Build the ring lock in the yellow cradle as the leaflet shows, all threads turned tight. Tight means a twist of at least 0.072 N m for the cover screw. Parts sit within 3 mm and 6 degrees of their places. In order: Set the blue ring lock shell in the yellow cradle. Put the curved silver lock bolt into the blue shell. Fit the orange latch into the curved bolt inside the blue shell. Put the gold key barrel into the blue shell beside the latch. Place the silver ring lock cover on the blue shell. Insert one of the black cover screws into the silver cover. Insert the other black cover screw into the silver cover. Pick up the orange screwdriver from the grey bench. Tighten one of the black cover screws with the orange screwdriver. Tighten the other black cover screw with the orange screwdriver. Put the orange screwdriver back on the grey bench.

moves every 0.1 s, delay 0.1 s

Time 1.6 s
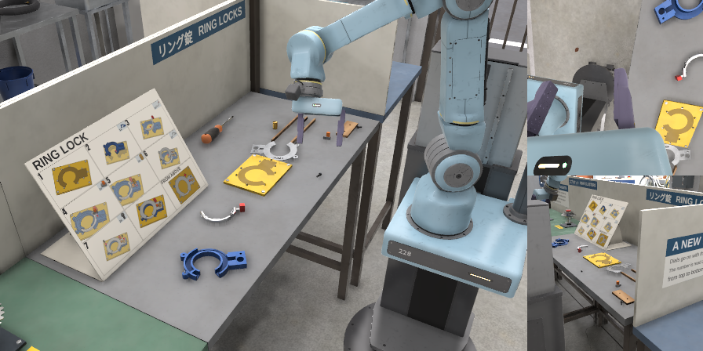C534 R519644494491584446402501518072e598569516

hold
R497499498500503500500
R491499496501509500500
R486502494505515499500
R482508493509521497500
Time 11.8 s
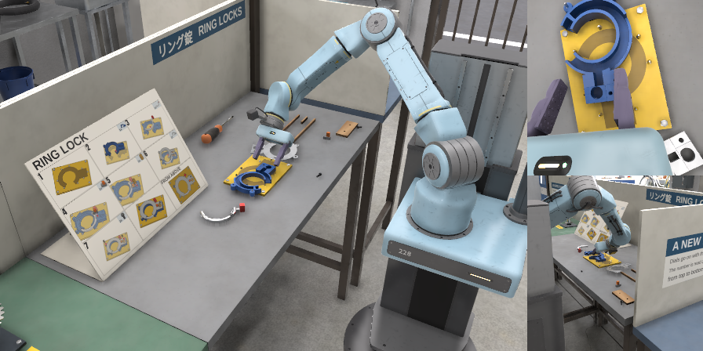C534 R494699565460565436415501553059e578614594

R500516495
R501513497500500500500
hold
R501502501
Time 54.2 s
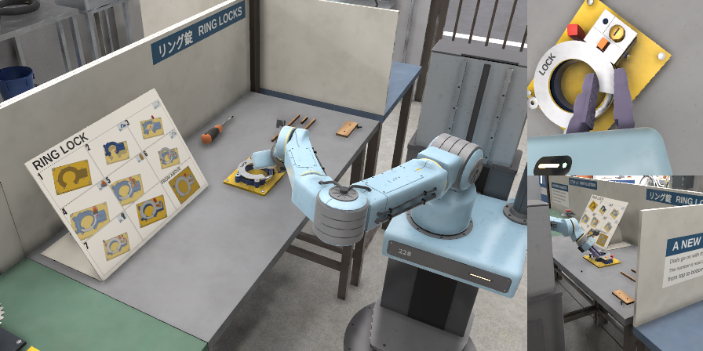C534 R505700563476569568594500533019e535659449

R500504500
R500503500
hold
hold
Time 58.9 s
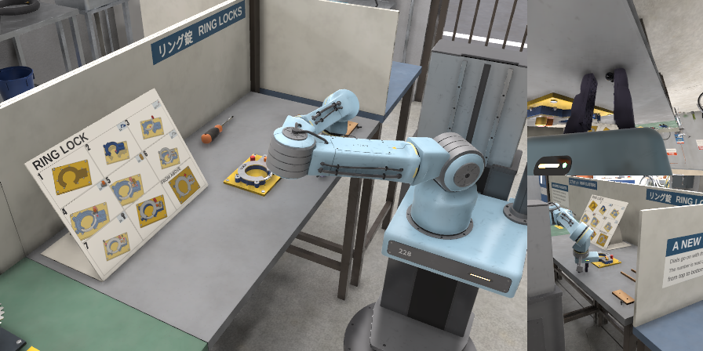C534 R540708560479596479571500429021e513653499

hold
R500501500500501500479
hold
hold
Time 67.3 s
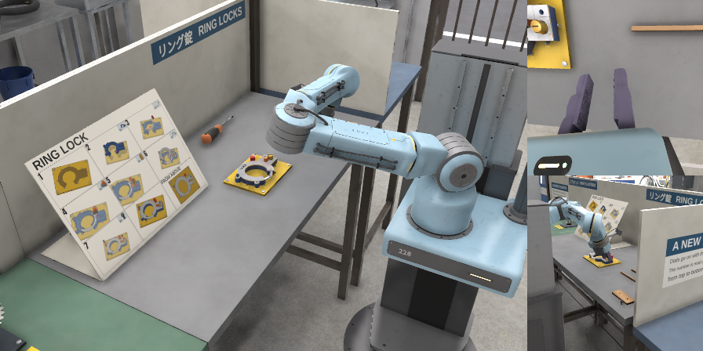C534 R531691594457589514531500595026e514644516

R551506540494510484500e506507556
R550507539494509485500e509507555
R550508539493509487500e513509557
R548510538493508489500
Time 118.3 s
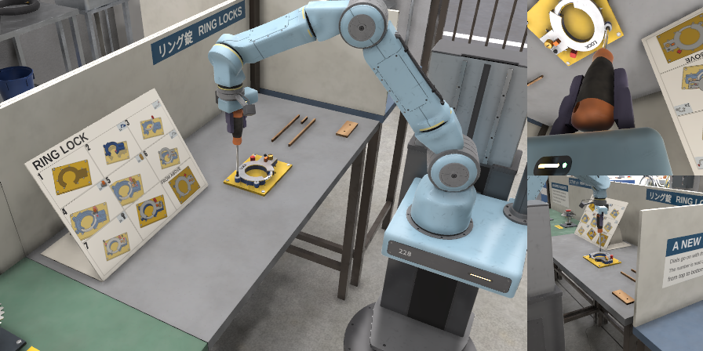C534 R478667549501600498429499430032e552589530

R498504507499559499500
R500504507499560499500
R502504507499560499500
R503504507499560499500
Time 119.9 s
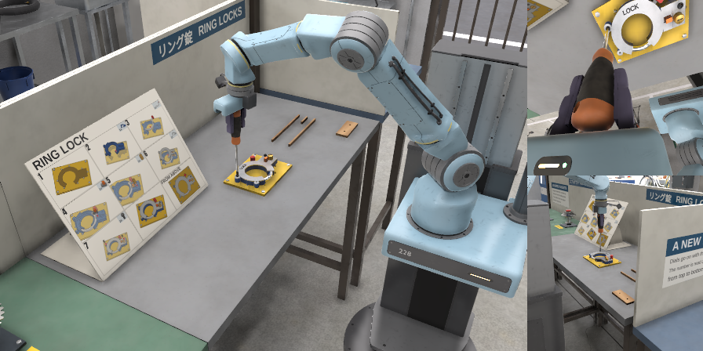C534 R483666555497600501565501576032e547592507

R499498499500498499500
R499494500500495500500
R498493501500486500500
R497495502500475501500
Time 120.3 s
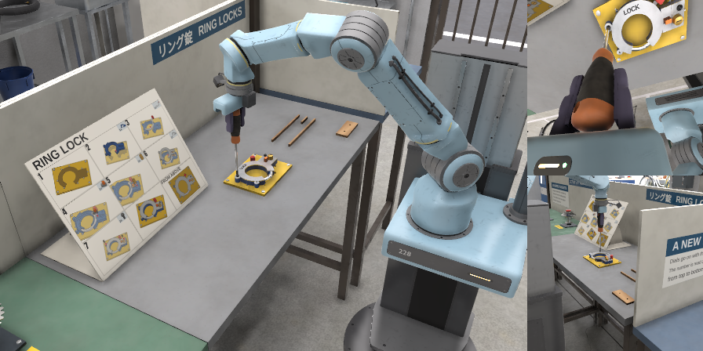C534 R483665554498600502560500580032e547592507

R495497502500461501500
R494498501500449501500
R493500500500445500500e503497523
R492500499500444500500
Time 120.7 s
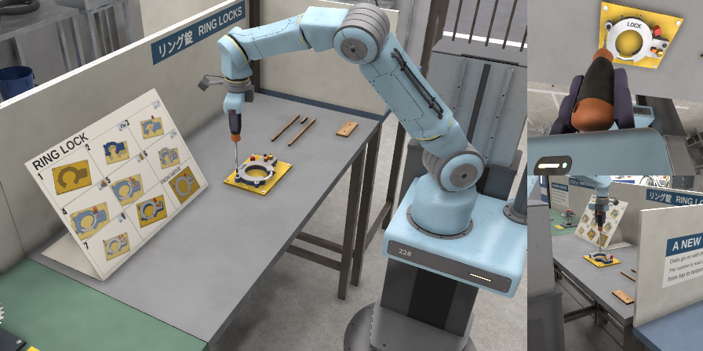C534 R481664555497600500501500600032e549590513

R493499498500445501500
R494500495500444501500
R495500494500443501500
R496500494500443500500
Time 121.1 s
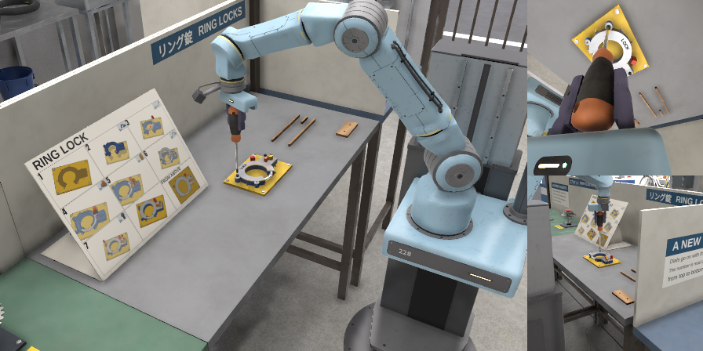C534 R478664554498600498426500567032e550590521

R498500493500442500500
R499501492500442501500
R501500492500441501500
R503500492500442501500e506497513
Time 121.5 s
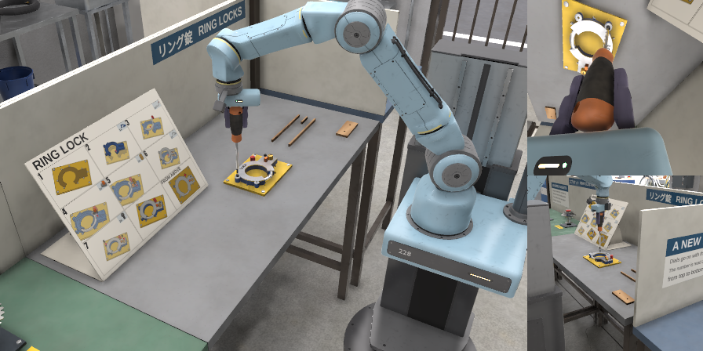C534 R477665551500600497400500497032e550589526

R504500493500442500500e507497513
R506499495501442501500
R506500496501442501500
R507500497500443501500
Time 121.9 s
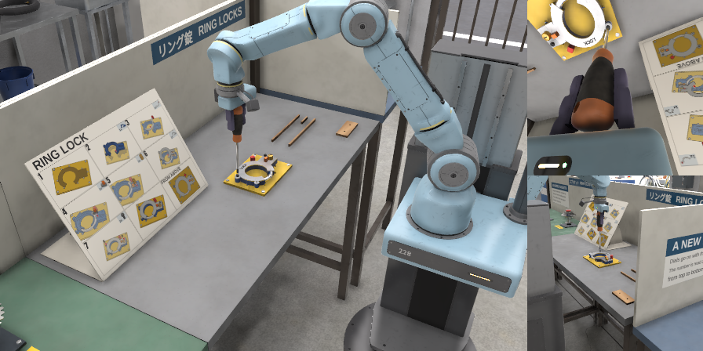C534 R478665548502600498438499422032e553588531

R507500499500445500500
R508500500501444501500
R508500502501445501500
R507500504500445500500e509498514
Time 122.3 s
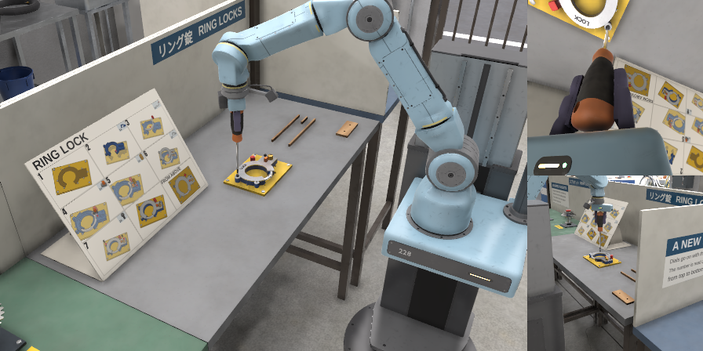C534 R482665547502600500527500404032e557587534

R505500505500445500500e508499516
R504500506500446501500
R503500506500446501500
R502501507500447501500
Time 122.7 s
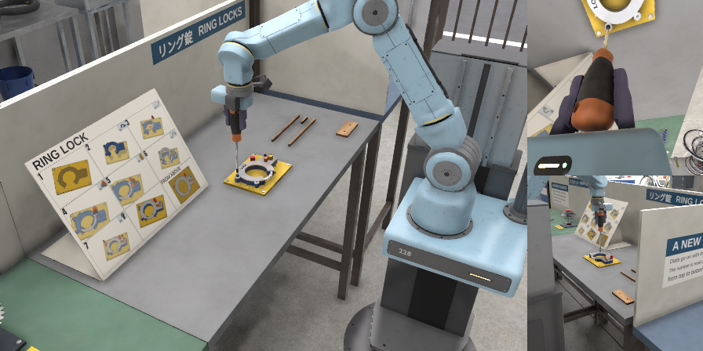C534 R484665550501600502589500455032e560586540

R501501507500448500500
R499500507500447500500
R498499507500447501500
R497499506500452501500e503505517
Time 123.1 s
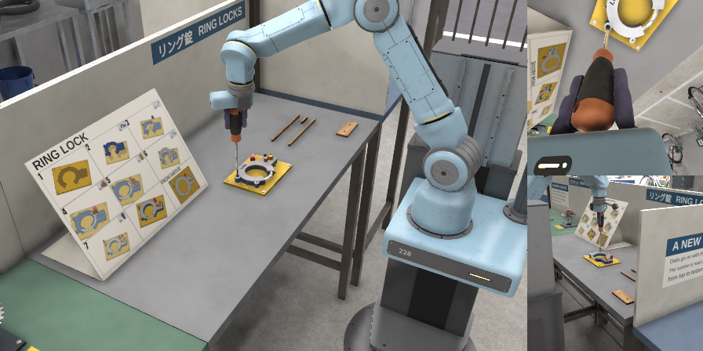C534 R484665553499600502595500532032e561587546

R497500504500459501500e501506515
R497501503500470500500e500505510
R498500501500480500500
R499500500500491500500
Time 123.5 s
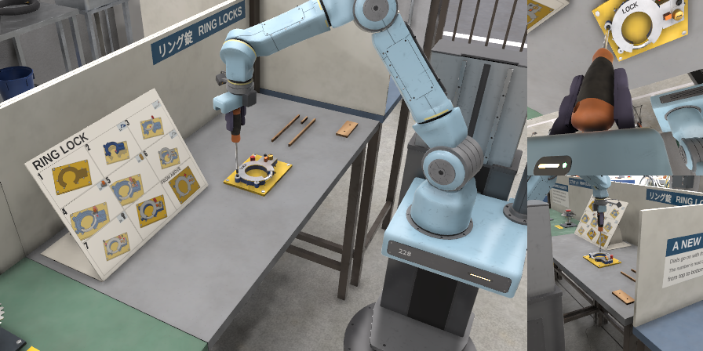C534 R483665554498600501564501577032e562589552

R500500500500497500500
hold
hold
R500501500
R500503501
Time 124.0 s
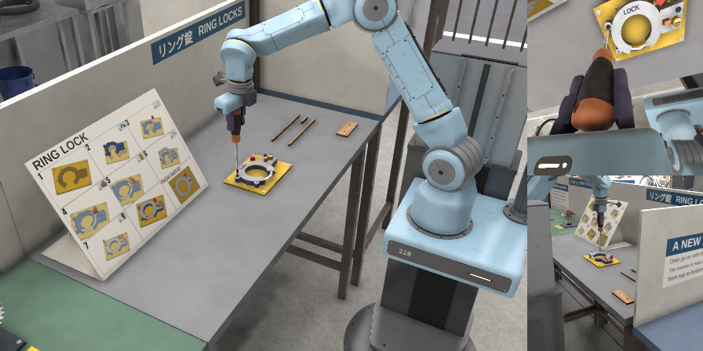C534 R483665554498600501560501580032e562589552

R500505501
R500506500500501500500
R500505499500506500500
R501503499500512500500
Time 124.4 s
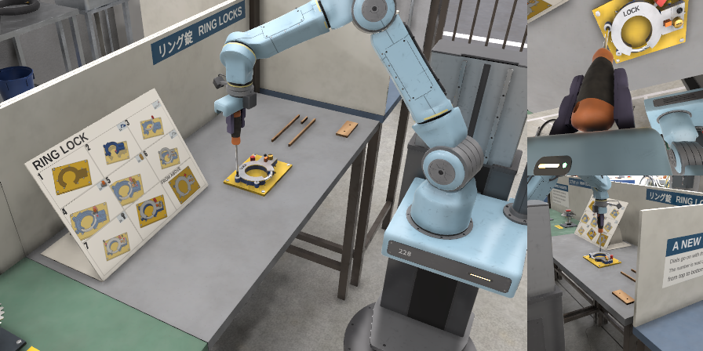C534 R483667554498600501561501579032e562590553

R502504498500523500500
R503504496500534500500
R503504495500544499500
R502504494500550499500
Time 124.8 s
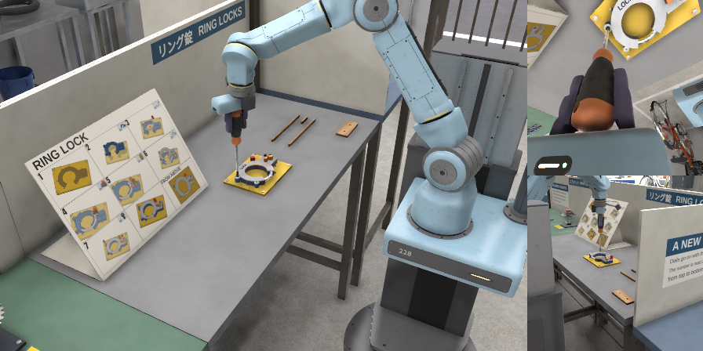C534 R484667554498600501583501556032e562588550

R501504493500553499500
R500504492500553499500e496498487
R499504493500554499500e495499489
R497504493500554499500e494500488
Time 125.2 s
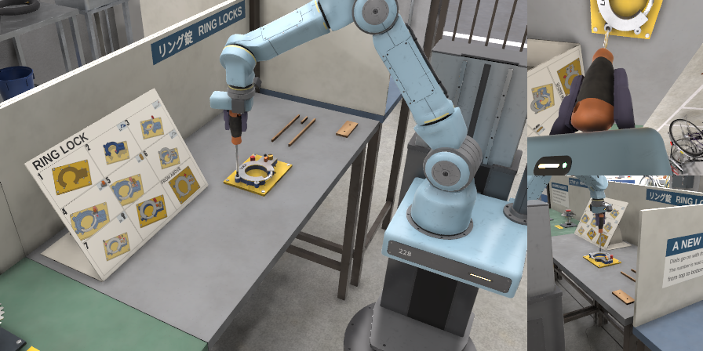C534 R484667550500600502596500473032e560586543

R496504494500554499500
R495504495500555499500
R494504496499557499500
R493503497499556499500
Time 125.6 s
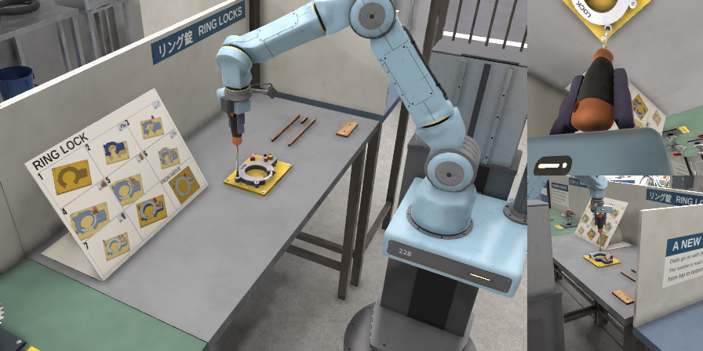C534 R483667548502600501555500417032e558586537

R492503498500556499500
R492503500500557499500
R493503502499558499500
R493503504499558499500e492505493
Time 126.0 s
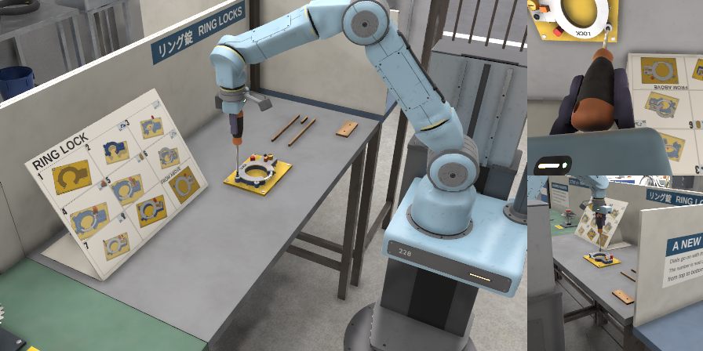C534 R479667548502600499465500406032e554588532

R494504504499558499500e492505493
R495504505499559499500e492505491
R496504506500560499500e493504490
R498504507499560499500
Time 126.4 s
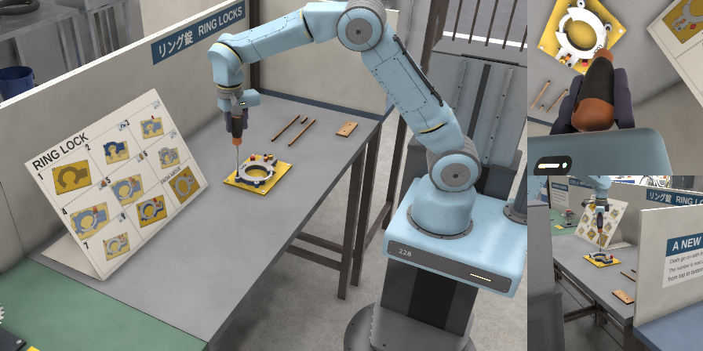C534 R477667550500600497406499466032e551589528

R500504508499559499500
R501504507499559499500
R503504506499559499500
R505504505499559499500
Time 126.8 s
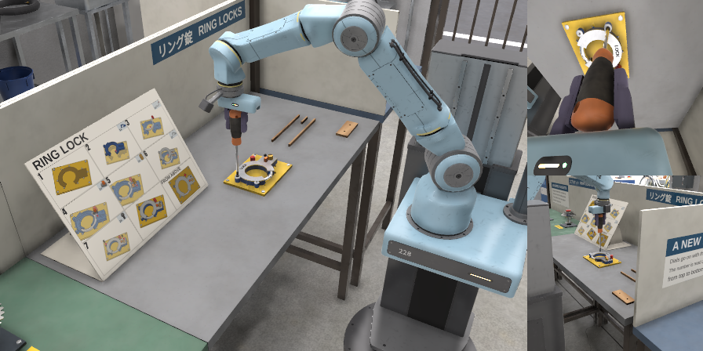C534 R477667553498600497409500542032e549590523

R506504505499560499500
R506504503499560498500
R507504501500559498500e497502483
R508504499500559499500
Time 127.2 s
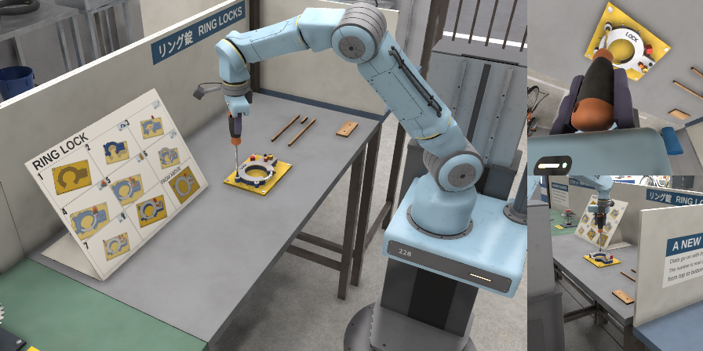C534 R480667555497600499485500599032e548591516

R508504498499557499500
R505504497499547499500
R503504497500535499500
R502504498500519499500
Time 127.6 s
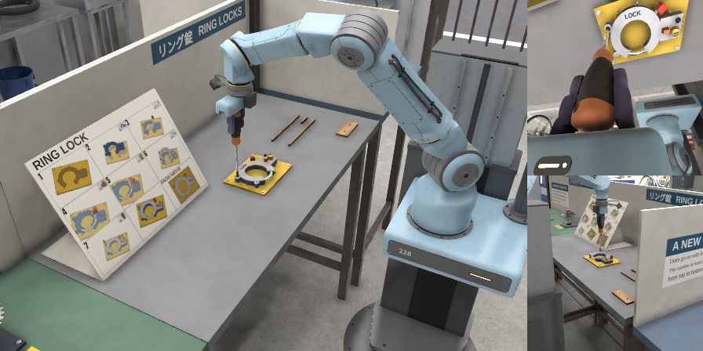C534 R483667555497600501557501582032e547592508

R500504499500507500500
R500504499
R500504499500500500500
R499503499
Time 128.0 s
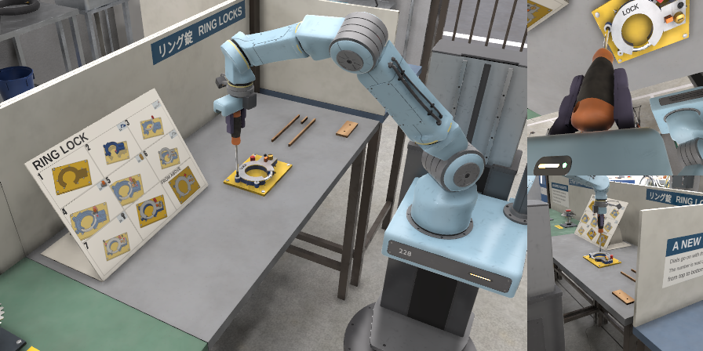C534 R483667555497600501566501575032e546593506

R499498499500498500500
R499493499500494500500
R498492500500484500500
R497495502500474500500
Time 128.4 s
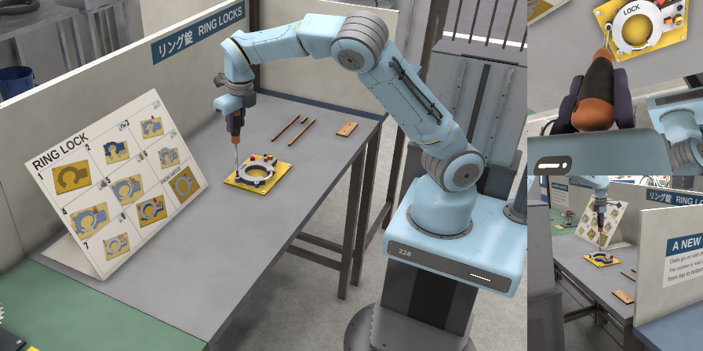C534 R483665554497600501562501578032e547592506

R494498502500459501500
R493499501500448501500
R493500500500445501500
R493500499500444501500
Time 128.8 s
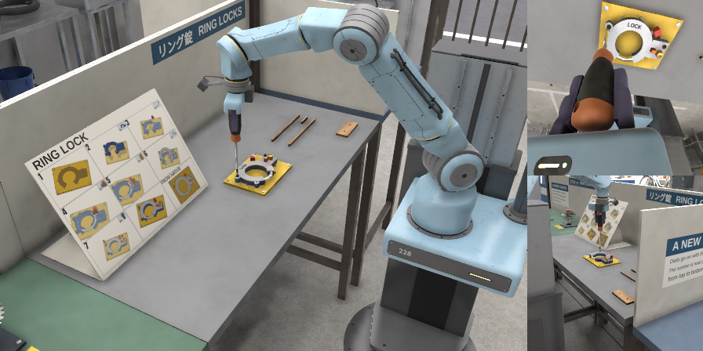C534 R480664555497600500499500600032e548590512

R493499497500444501500e503498520
R494500496500444501500e503499519
R495500495500444501500e502500516
R496500493500443500500e501500513
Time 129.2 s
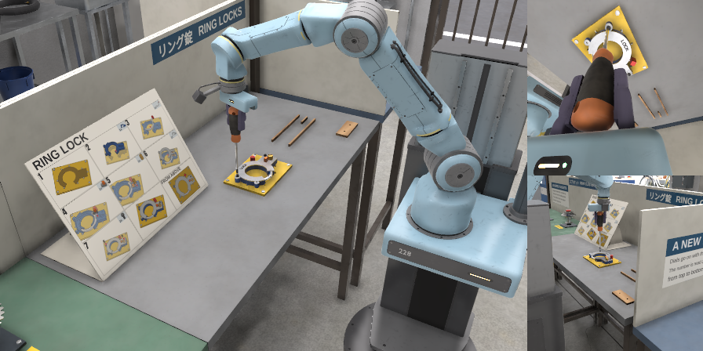C534 R478665554497600497425500566032e549590521

R498500492501442500500e502500512
R500500492500441501500
R502500492500442501500
R503500493500442501500
